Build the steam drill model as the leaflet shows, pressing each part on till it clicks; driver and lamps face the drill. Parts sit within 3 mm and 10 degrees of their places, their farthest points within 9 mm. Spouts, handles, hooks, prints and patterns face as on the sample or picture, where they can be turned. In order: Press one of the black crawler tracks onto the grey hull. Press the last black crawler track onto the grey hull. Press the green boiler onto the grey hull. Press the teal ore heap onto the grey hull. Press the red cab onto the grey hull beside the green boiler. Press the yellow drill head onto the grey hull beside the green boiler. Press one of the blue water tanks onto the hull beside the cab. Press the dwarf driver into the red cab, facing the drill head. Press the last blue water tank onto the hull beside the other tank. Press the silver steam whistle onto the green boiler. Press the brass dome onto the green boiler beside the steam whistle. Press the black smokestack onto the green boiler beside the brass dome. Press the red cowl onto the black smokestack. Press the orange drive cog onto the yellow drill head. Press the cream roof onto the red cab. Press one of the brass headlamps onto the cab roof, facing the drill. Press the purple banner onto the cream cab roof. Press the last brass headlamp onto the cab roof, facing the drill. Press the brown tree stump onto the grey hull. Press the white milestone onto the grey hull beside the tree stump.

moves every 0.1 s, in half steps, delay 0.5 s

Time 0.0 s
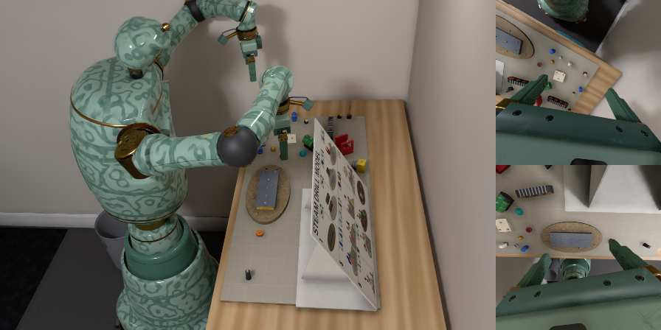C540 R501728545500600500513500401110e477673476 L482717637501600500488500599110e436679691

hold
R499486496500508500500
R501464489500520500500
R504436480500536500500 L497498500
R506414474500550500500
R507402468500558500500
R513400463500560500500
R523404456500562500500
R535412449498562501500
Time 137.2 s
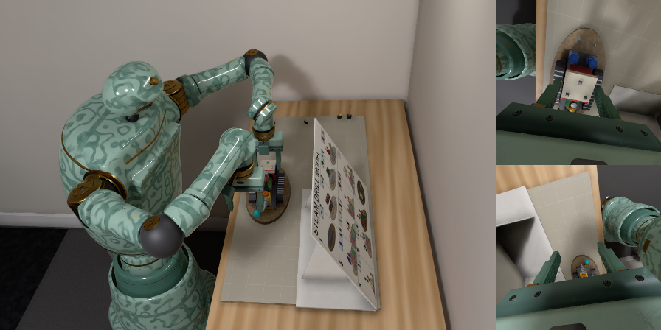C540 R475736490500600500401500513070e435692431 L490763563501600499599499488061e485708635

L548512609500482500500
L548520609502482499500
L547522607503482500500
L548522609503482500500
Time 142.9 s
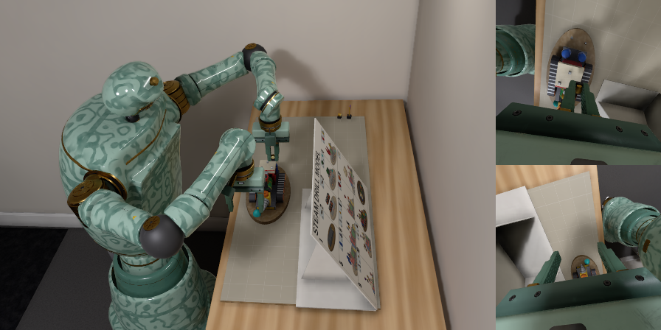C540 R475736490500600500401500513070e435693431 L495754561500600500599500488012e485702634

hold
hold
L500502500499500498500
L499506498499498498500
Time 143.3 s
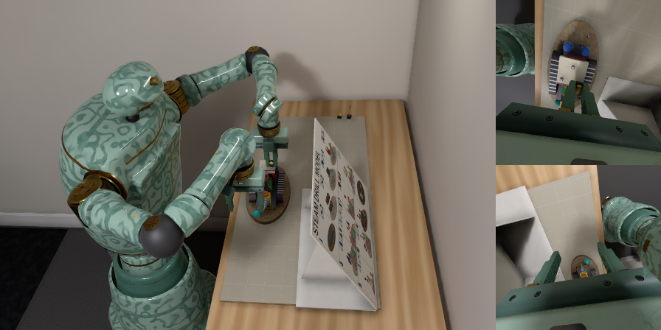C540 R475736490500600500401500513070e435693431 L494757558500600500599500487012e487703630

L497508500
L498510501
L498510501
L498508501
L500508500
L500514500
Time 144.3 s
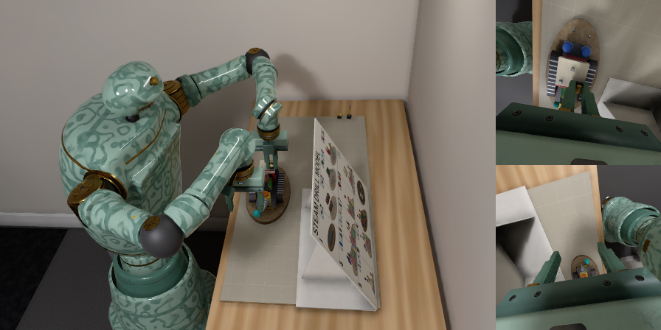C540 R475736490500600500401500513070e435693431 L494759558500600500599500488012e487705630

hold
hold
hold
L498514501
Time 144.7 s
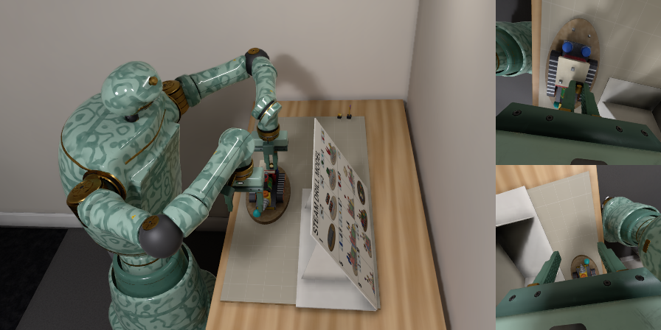C540 R475736490500600500401500513070e435693431 L494760558501600499599499488012e487705630

L498504501
L498502501
L498502501500500500510
hold
hold
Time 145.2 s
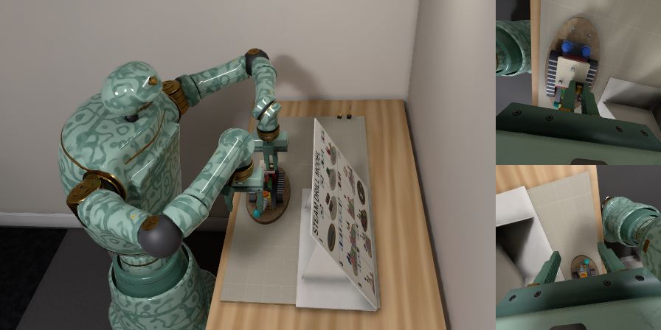C540 R475736490500600500401500513070e435693431 L494760558501600499599499488012e487706631

hold
L500500500
hold
L500496500
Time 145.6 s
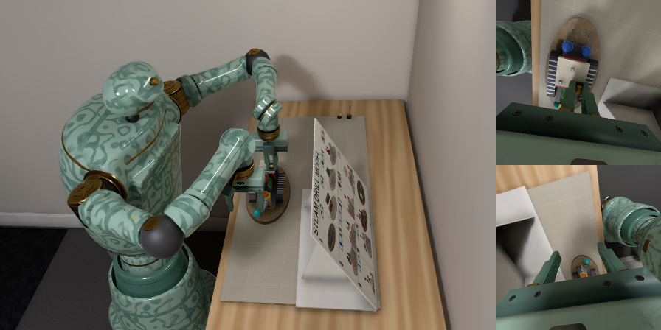C540 R475736490500600500401500513070e435693431 L494760558501600499599499488014e487706631

L500476503
L505454509502500499500
L527454535507504499500
L553466565512506498504
L570484585514506498500
L574500592514508498500
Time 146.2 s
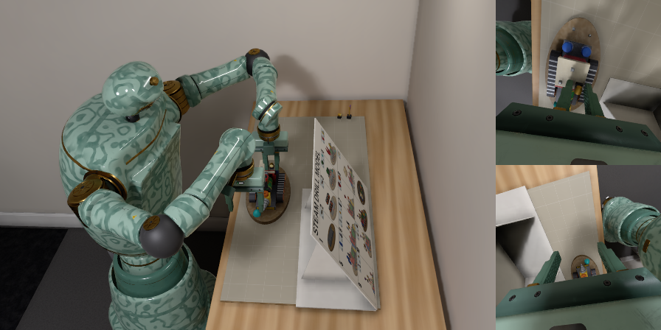C540 R475736490500600500401500513070e435693431 L494760558500600499599500488022e487705631

L575508594516508497500
L576512593516508497500
L578512594517508496500
L576514595517510496500
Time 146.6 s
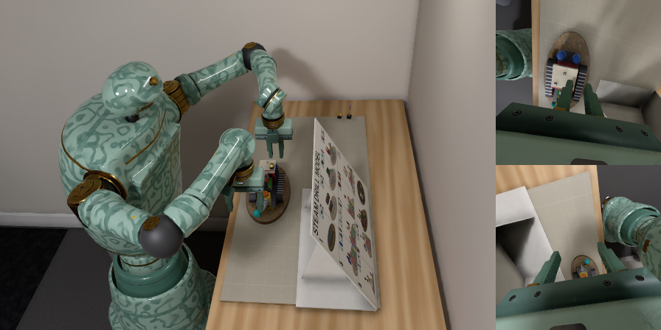C540 R475736490500600500401500513070e435693431 L498752563501600502599499486022e485701635

L576514595516510494500
L578512594516508494500
L578512594516508494500
L576512593516508494500
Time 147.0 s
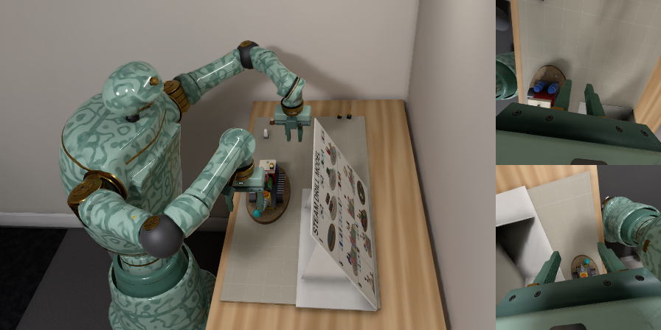C540 R475736490500600500401500513070e435693431 L516752585503599513598500480026e481703641

L576512593515508493500
L578512591515510493500
L578512591516510494500
L576514593518508493500
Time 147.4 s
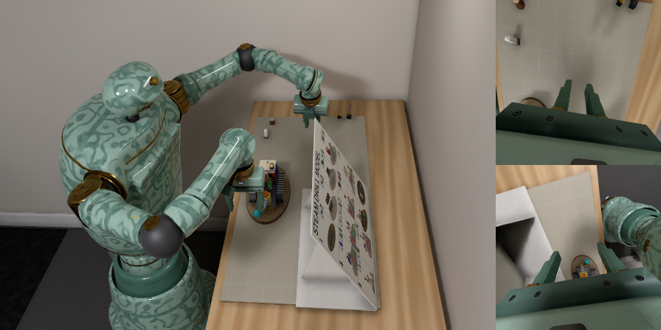C540 R475736490500600500401500513070e435693431 L533755606506597524596500474026e479707644

L577516590516508491500
L571518584513508491500
L555524564512508492500
L536526543510506494500
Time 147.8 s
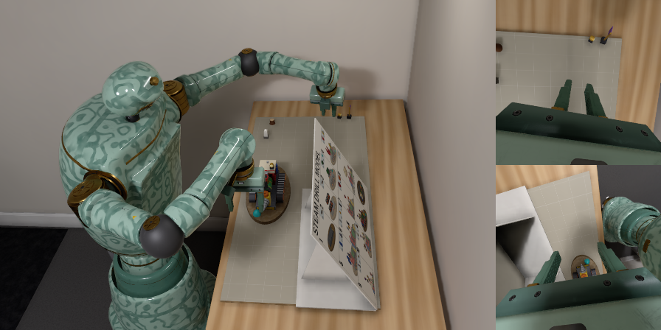C540 R475736490500600500401500513070e435693431 L547758623510594533595500469026e481712643

L520522520
L508516506
hold
L500502500
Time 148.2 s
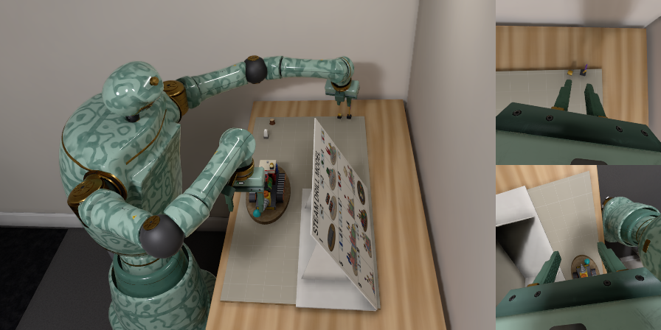C540 R475736490500600500401500513070e435693431 L563761643515590542593501464026e485715635

hold
hold
hold
L498516501
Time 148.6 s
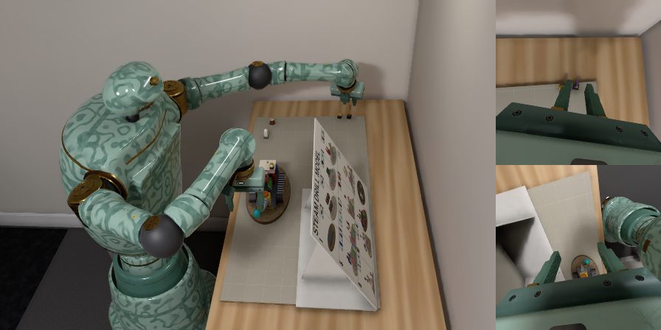C540 R475736490500600500401500513070e435693431 L570766650519587546592500461026e488718631

L497536503
L498548501
L498550501500498500500
L498540501
L499528498
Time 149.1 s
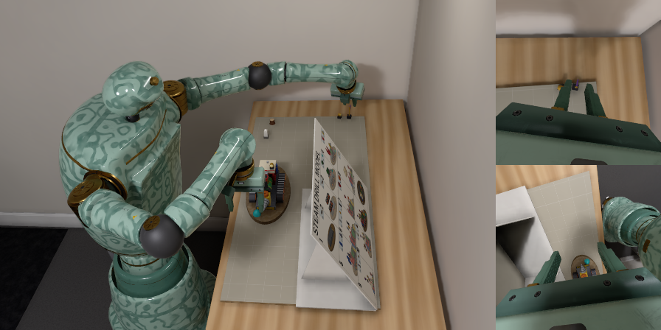C540 R475736490500600500401500513070e435693431 L570767650520587546592500461026e487718631

L499518498
L498510501
hold
hold
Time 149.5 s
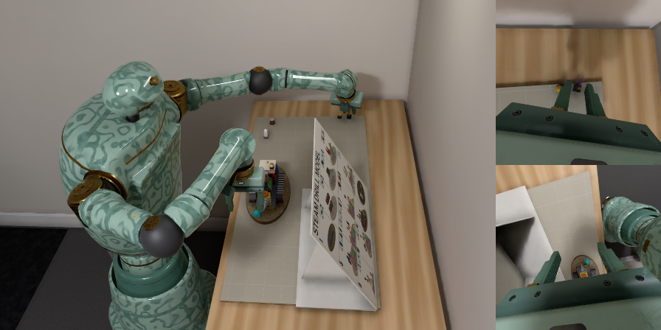C540 R475736490500600500401500513070e435693431 L570777651519587546592500462026e488722630

L499498498500500500474
hold
L500498500
hold
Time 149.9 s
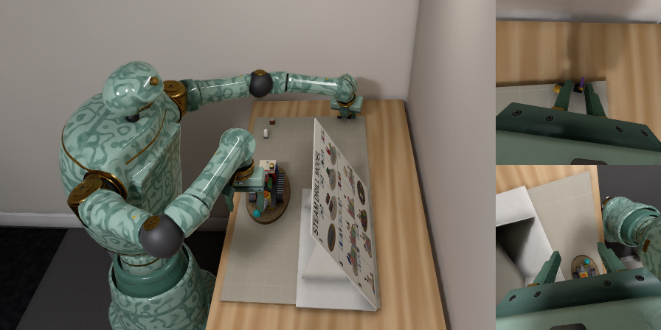C540 R475736490500600500401500513070e435693431 L570781651519587546592500462026e488724628

hold
hold
hold
hold
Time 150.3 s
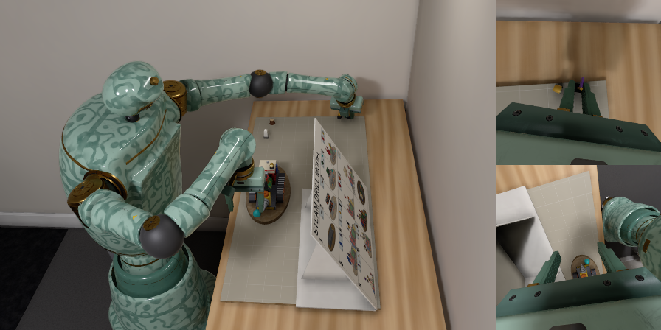C540 R475736490500600500401500513070e435693431 L570781651519587546592500462015e488724628

L497496500
L496476498
L491454492e491474523
L474442472500496500500e481466540
L453442451500494500500
L438452437500492500500
L430464431498492501500
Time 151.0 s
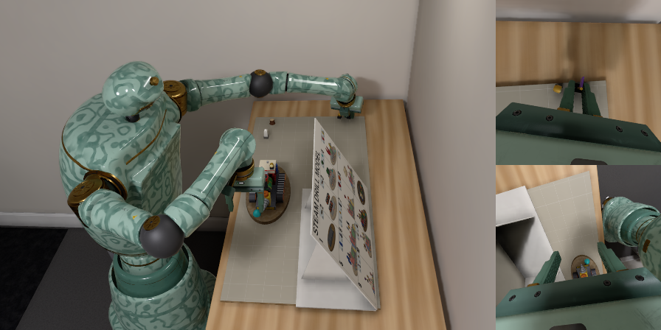C540 R475736490500600500401500513070e435693431 L570780651519587546592500461015e488724628

L426474426500492503500
L427478423500492503500
L428480422500492503500
L427484423500492503500
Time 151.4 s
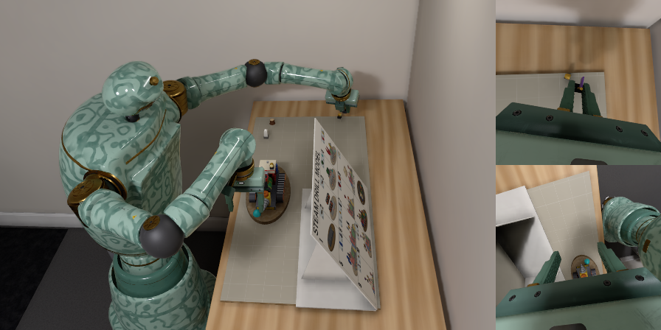C540 R475736490500600500401500513070e435693431 L563768643519586547593499464015e484718637

L425484422498492501500
L425482422498492501500
L425482422500492503500
L425482422500492503500
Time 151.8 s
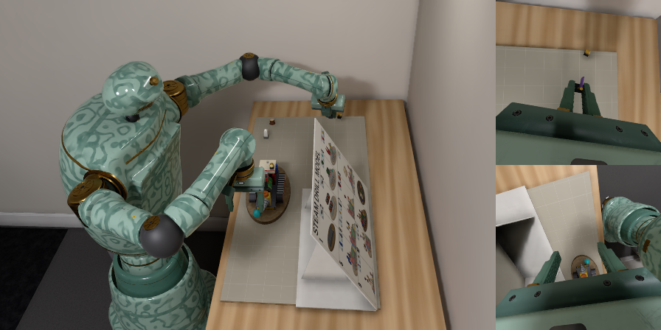C540 R475736490500600500401500513070e435693431 L550763629517586548595499468015e480715643

L425482422500492503500
L425482422498492501500
L425482422498492501500
L424482420500492503500
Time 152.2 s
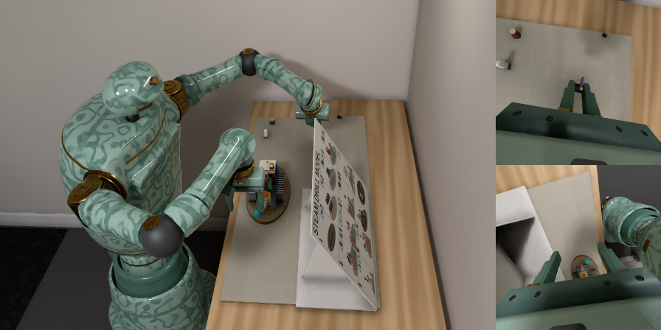C540 R475736490500600500401500513070e435693431 L532759611514586548596499473015e481711642

L424484420500492503500
L427486420498492501500
L429488424498494501500
L431492428500494500500
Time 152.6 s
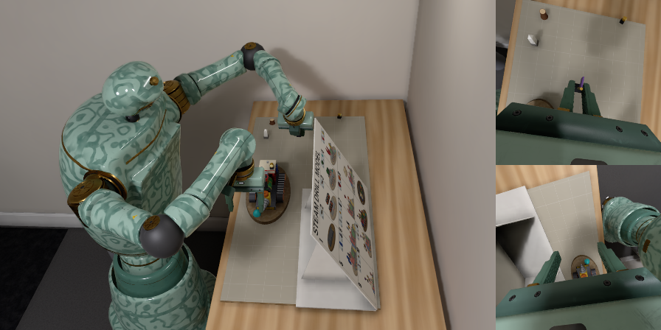C540 R475736490500600500401500513070e435693431 L517756594512587549598499478015e484702636

L443502443500494500500
L461512460
L482516479
L494514492498498501500
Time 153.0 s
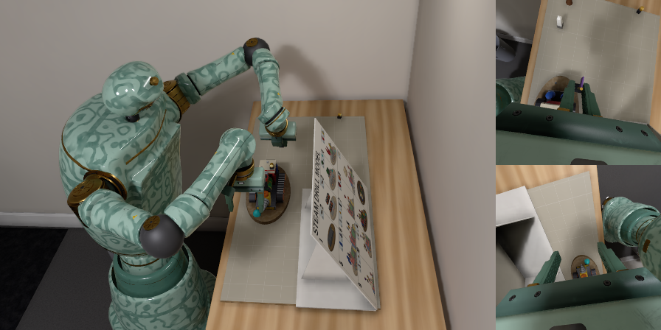C540 R475736490500600500401500513070e435693431 L501753578509587549599500483015e488691623

L499508498
hold
hold
hold
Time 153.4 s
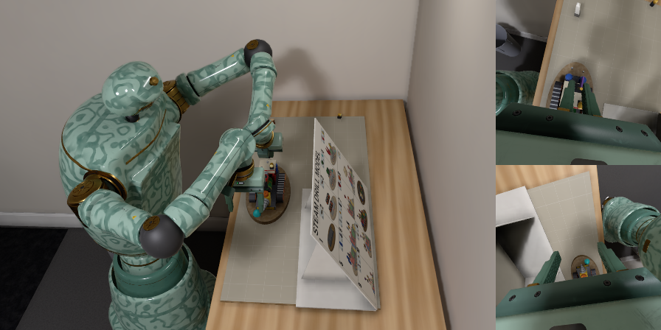C540 R475736490500600500401500513070e435693431 L491754567507586550599500486015e489687610

hold
L498502501
L497506503499498498500
L497510503
L498510501
L500508500
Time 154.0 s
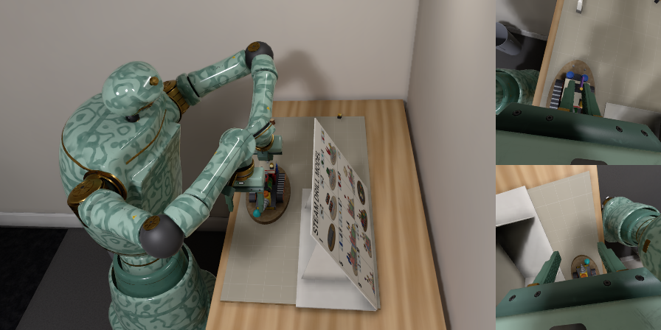C540 R475736490500600500401500513070e435693431 L491756567506587549599500487015e490688609

L499508498
L497510500
L497512500
L498516501498500501500e505522503
